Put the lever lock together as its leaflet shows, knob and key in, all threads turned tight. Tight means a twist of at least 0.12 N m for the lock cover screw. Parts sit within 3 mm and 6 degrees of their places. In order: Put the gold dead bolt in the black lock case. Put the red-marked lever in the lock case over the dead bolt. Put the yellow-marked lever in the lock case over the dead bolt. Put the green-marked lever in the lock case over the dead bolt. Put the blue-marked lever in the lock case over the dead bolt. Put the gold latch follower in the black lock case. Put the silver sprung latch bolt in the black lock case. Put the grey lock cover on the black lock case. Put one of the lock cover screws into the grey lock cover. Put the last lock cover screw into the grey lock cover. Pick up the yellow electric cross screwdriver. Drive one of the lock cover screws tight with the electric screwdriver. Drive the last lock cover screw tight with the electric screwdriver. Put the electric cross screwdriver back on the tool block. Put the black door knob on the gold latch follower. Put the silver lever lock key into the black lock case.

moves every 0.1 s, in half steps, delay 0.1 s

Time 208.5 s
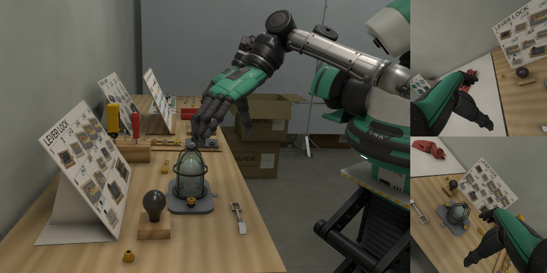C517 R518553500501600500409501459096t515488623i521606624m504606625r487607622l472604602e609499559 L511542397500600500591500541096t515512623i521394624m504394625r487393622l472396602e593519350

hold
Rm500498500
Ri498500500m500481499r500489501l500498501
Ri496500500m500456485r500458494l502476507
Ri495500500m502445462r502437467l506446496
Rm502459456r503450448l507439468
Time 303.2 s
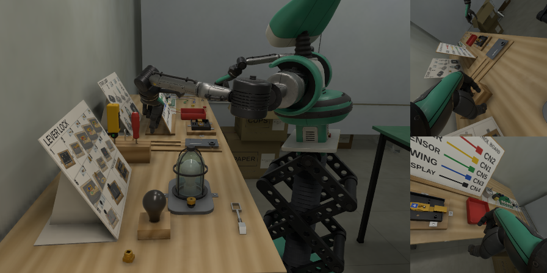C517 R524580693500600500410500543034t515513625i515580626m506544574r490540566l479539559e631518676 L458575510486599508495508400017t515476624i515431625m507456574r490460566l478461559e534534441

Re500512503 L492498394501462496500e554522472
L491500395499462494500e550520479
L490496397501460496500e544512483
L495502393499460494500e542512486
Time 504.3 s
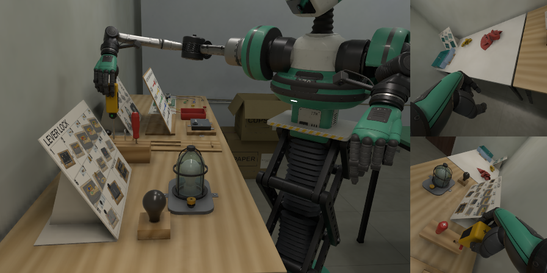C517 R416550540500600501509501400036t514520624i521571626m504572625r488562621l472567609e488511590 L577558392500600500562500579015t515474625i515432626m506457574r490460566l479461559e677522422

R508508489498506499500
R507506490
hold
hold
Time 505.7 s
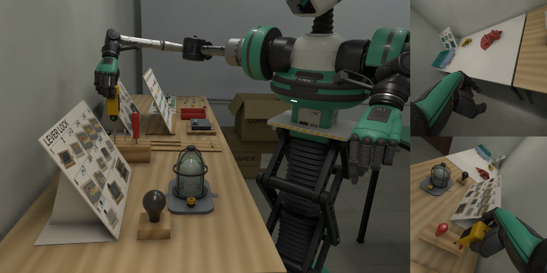C517 R417552539501600501506501400036t516520624i521571626m504572625r488562621l472567609e489512591 L577558392500600500562500579015t515474625i515432626m506457574r490460566l479461559e677522422

R500496500499496502500
R500500500
R502504501
R502506501
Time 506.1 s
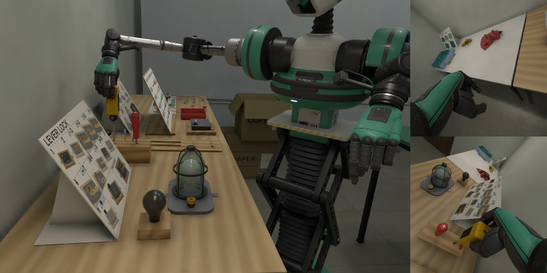C517 R417552539500600500508500400036t516520624i521571626m504572625r488562620l472567609e489512591 L577558392500600500562500579015t515474625i515432626m506457574r490460566l479461559e677522422

R500508500
R500508500
R500506500
R502502501
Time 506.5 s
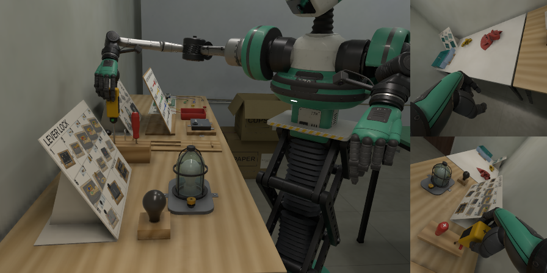C517 R416554539500600500508500400036t516520624i521571626m504572625r488562620l472567609e489512591 L577558392500600500562500579015t515474625i515432626m506457574r490460566l479461559e677522422

hold
hold
hold
R501518498
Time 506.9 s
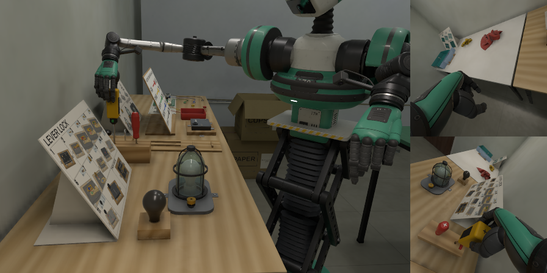C517 R417555539500600500508500400036t516520624i521571626m504572625r488562620l472567609e489512591 L577558392500600500562500579015t515474625i515432626m506457574r490460566l479461559e677522422

R501538498
R502550501
R500548500r500499500
R500540500
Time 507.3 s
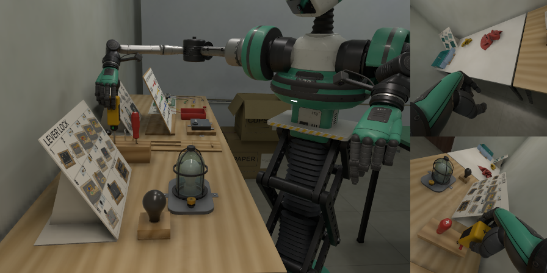C517 R417563539501600500508500400036t516520624i521571626m504572625r488562620l472567609e489513591 L577558392500600500562500579015t515474625i515432626m506457574r490460566l479461559e677522422

R500528500502500501500
R502514501
hold
hold
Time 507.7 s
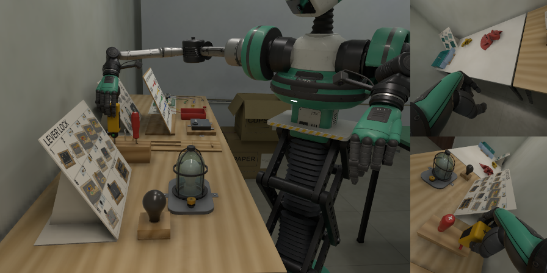C517 R417569539500600501508501400036t516520624i521571626m504572625r488562621l472567609e489513591 L577558391500600500562500579015t515474625i515432626m506457574r490460566l479461559e677522422

hold
R500498500t500515497i500491498m500494499
Rt499500500i500499500m500499500r500499500
Rt500499500i500501500m500501500r500501500l500501500
Rt500499500i500502500m500502500r500502500l500502500
Rt500499500i500502500m500502500r500503500l500503500
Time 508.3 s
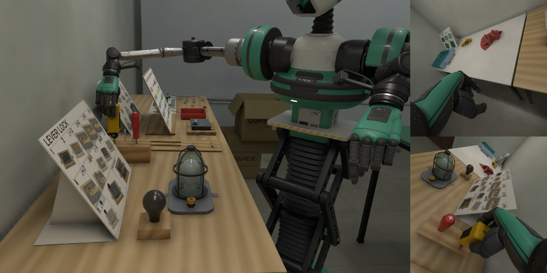C517 R417569539500600501508501400040t515517625i521572626m504573625r488562621l472567609e489513591 L577558392500600500562500579015t515474625i515432626m506457574r490460566l479461559e677522422

Rt500498500i500503500m500503500r500504500l500504500
Rt500493500i500508500m500508500r500514500l500512500
Rt500491500i500511500m500511500r500519501l500517500
Rt500494500m500507500
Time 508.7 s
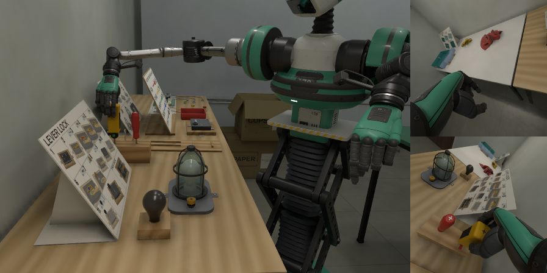C517 R417569539500600501508501400051t515513625i521579626m504579626r488572621l472576610e489513591 L577558392500600500562500579015t515474625i515432626m506457574r490460566l479461559e677522422

Ri500504500r500508500
Rr500503500
hold
R500484500
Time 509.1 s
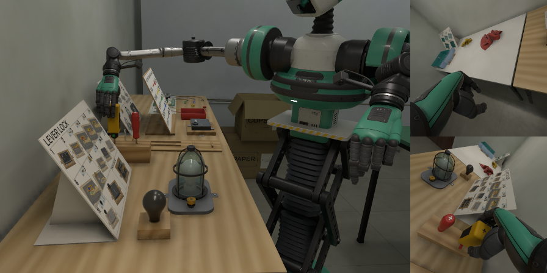C517 R417569539500600501508501400061t515509625i521585626m504584626r488584622l472586609e489513591 L577558392500600500562500579015t515474625i515432626m506457574r490460566l479461559e677522422

R500456500
R500426500
R500404503
R500412514498508499500
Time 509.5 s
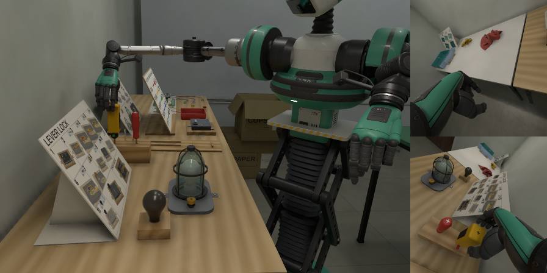C517 R416561539500600501508501400061t515509625i521585626m504584626r488585622l472587609e489513592 L577558392500600500562500579015t515474625i515432626m506457574r490460566l479461559e677522422

R498442533498522499500
R496474551501532498500
R494494560501536498500
R492510563500536500500
